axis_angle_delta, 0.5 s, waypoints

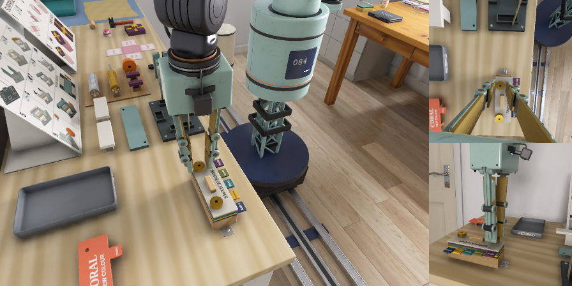R 507 -557 91, 0 0 -100, 12 99 0, 33. Camera 933 -697 552, -68 28 -68, 38 93 1

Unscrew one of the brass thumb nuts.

position: 0.0 0.0 -0.9; rotation: 0.00 0.00 -1.00 10.0
